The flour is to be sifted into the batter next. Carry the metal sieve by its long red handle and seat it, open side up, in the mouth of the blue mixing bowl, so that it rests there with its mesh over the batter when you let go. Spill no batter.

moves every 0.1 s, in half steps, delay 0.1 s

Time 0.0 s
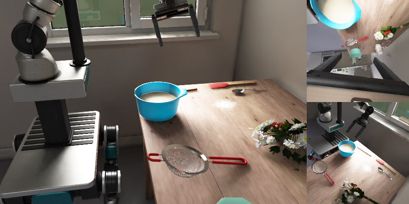C529 R526563481518560422597476504128e443486496

hold
R502504490501502499500
R505508476506504497500
R512518451510510493500
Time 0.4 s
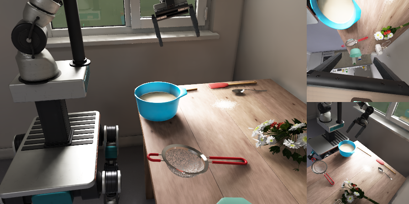C529 R526563480518560422597476504128e443486496

R518528426517514489496
R519540409525520485500
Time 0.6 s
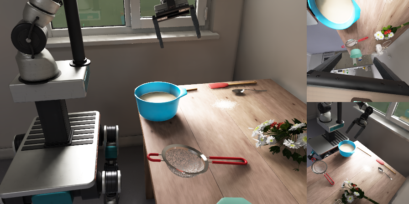C529 R527564477517561423597475502128e443485495

R520544402530524483493
R518546404533526480500
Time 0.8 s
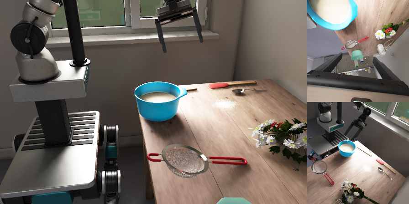C529 R529567470516565426596471495124e444485491

R519546412535528479493
R516544417535526479500
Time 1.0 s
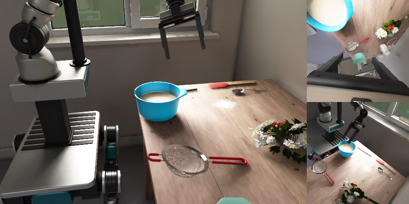C529 R530571462514571431593467485117e444484486

R517542421535526479492
R515542426535526479500
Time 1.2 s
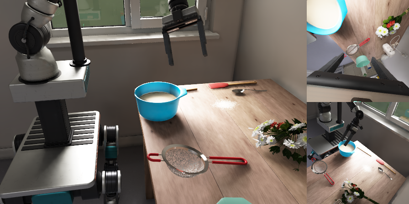C529 R532575454513577438589463473110e444484482

R515542428535528479493
R515542431533528480500
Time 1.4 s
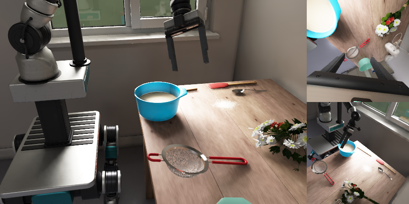C529 R533579448513582445585461463102e444484477

R517542433533528480492
R516542435533526480500
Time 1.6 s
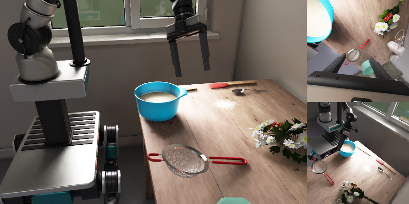C529 R534582442514587452579461452095e444484472

R516544435535526479494
R516544435535526479500
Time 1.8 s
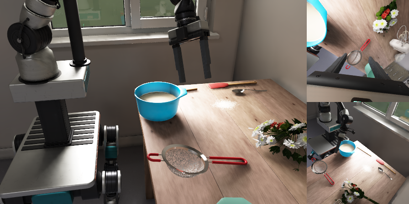C529 R536586436515590459572462442087e445485468

R518546437535528479495
R519548438533528480500
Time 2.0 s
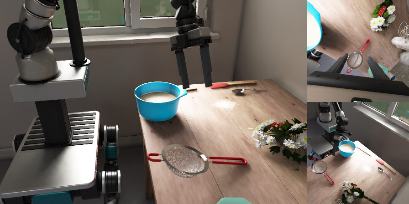C529 R537590431518593467565464433081e445486462

R521550437533528480500
R522552436532526478500
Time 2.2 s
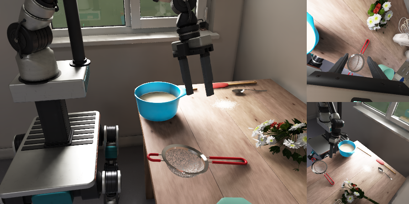C529 R539594426521595475557467425076e446488457

R521556434533526477500
R524564434533526477500
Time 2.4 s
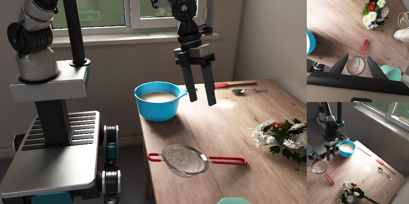C529 R541598420524595482549472417076e446491451

R525570433535528479500
R529580435533526480500
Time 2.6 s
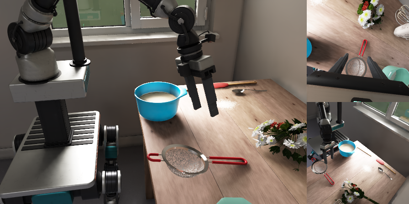C529 R542603415530595489541477411076e447494444

R532586440532524481500
R530586453526520484500
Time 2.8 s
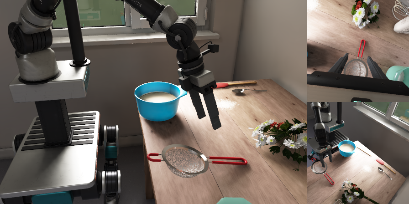C529 R545610409534594496532485407076e447500436

R525576468517516486500
R519560482510510490500
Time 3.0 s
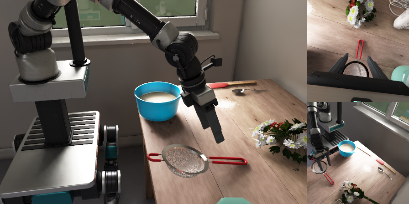C529 R548617405538592502525492404076e448507428

R514542492
R510526496
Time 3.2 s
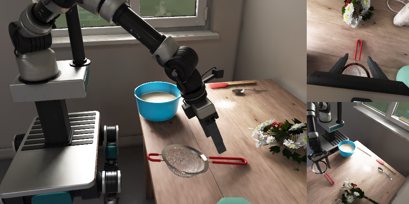C529 R549623403541591504522495402076e449512425

R506514500
R501508501
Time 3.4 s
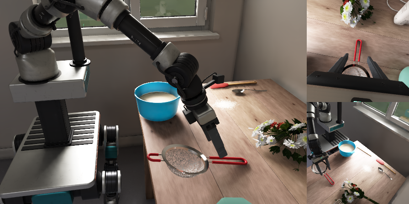C529 R550626402542590505521495402076e450514424

hold
hold
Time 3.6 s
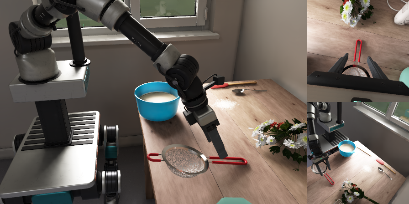C529 R551626402542590505521495402076e450515424

hold
R503512500
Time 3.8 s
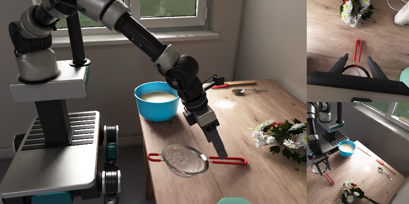C529 R551627402542590504521495402076e450515424

R508526500
R513548502501500501500
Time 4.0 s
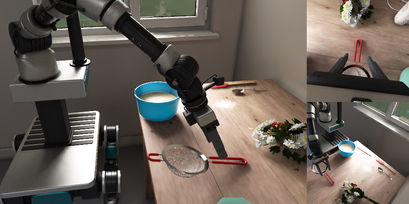C529 R551627402542590504521495402076e450515423

R517560501
R517564503
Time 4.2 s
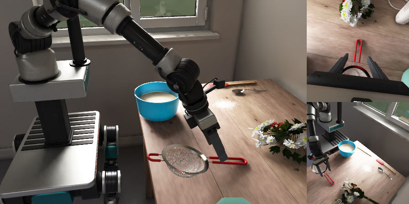C529 R552630402542591505521495402076e452518423

R515556502
R513542502
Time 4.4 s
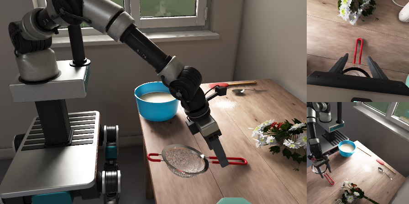C529 R553636403542591505521496402076e454523423

R508532500
R506520500
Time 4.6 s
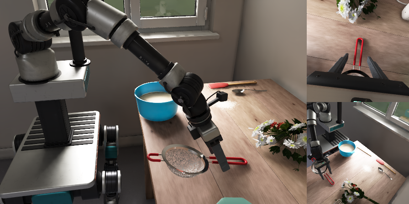C529 R554640403542591505521496402076e456526422

hold
hold
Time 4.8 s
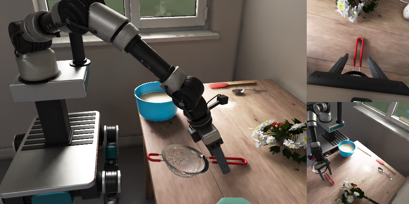C529 R555642403542591505521496402076e456528422

R500500500500502500460
R500500500500502500460
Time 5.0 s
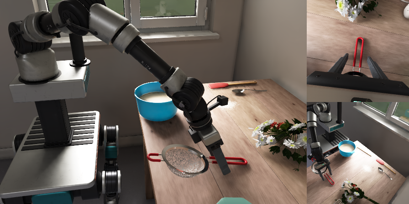C529 R555642403542591505521496402076e456528422

R500500500500500500460
R500500500500500500460
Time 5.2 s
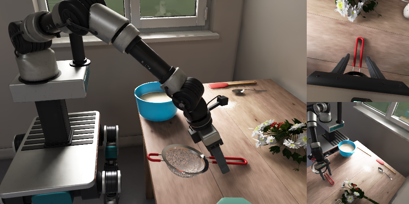C529 R555642403542591505520496402054e457528423

R500500500500500500464
hold
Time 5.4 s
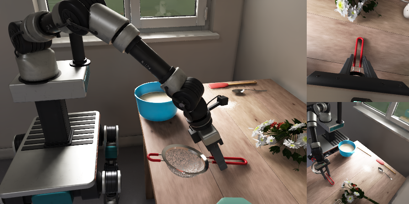C529 R555642403542591505520496402034e457528422

hold
hold
R501484501
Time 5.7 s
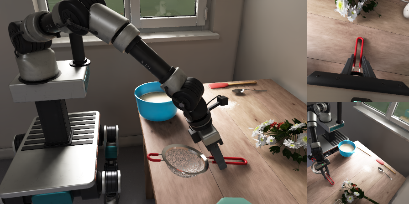C529 R555642403542591505520496402030e457528423

R500468503
R500438508501498499500
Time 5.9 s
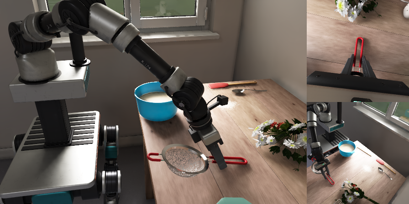C529 R555642403542591505520496402030e456528423

R497416517503494497500
R496398531504490496500
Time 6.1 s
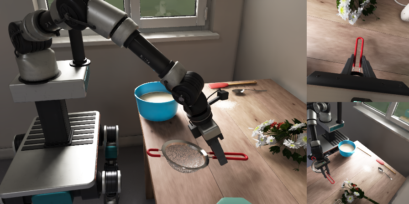C529 R555636404543590505521496402030e455525423

R491392546507486493500
R489398562507486493500
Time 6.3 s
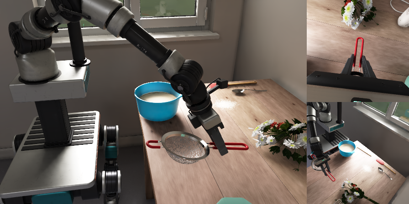C529 R555628406544590507523497403030e453519423

R486406570509486492500
R488426569507488493500
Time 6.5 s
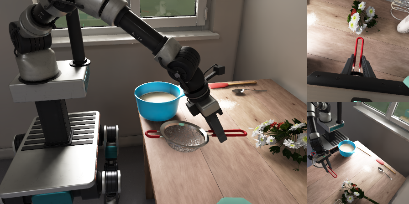C529 R554619411546588511527498404030e449513423

R487446559
R491468541504494499500
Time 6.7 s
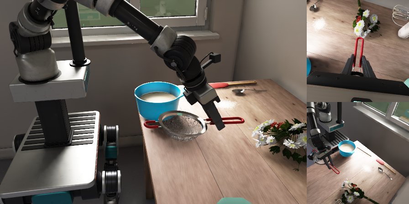C529 R552613417547587515531499405030e445508424

R496482525
hold
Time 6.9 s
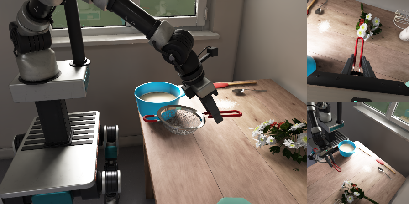C529 R552610421548587516532500405030e443505425

hold
hold
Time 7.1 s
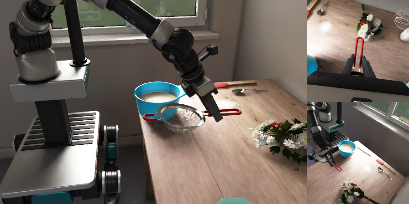C529 R552609422547587517532501405030e443505425

hold
R495498518500498500500
R492494538499496499500
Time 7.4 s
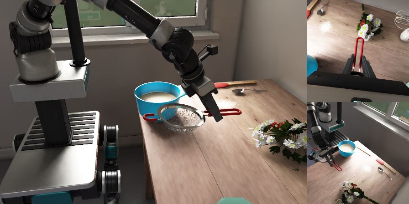C529 R552609422547586517532501405030e443505425

R482488572500490497500
R475484600500486497500
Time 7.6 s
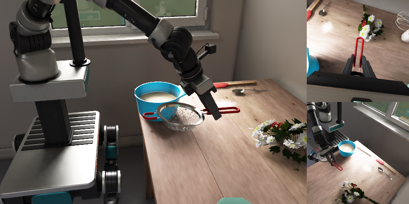C529 R551609425548586517534500406030e443504426

R469482622502480496500
R467484635502476496500
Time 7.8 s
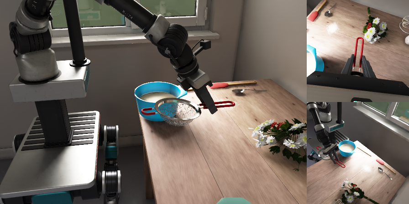C529 R549608434548586519537500407030e441501428

R464486640504474496500
R464486643504472496500
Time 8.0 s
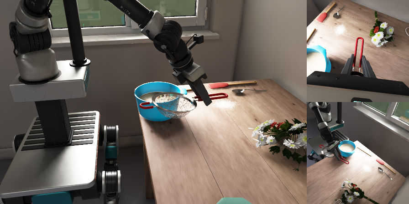C529 R546606445548585523544499410030e439497430

R461488643506470495500e489478518
R458492643504470493500e494482517
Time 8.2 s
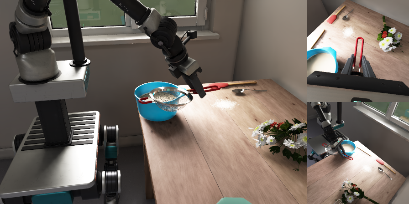C529 R543605457547584528551500414030e438495431

R455496643506470495500
R455500643504470496500
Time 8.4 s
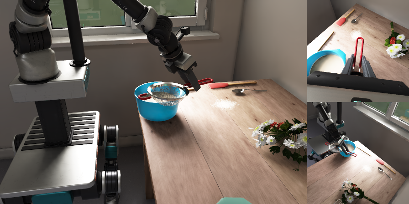C529 R539605469546582533558500419030e437493433

R457508641504472496500
R455516640504472496500
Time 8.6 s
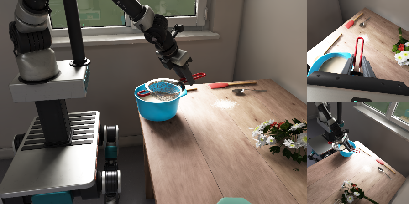C529 R535605481544581538565500424030e437492434

R458530634504476496500
R462544626504480496500
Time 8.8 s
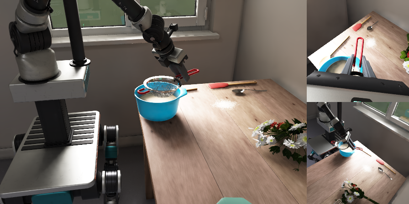C529 R532606493542580542571500429030e439493436

R471558601
R478566573
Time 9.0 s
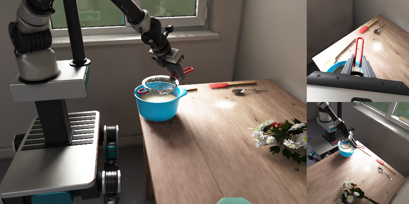C529 R529610504541579546575500434030e442494437

R489560541
R492548521
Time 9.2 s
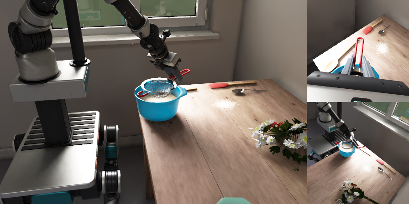C529 R527616510541579547576500435030e447497439

R498530507
R499518501
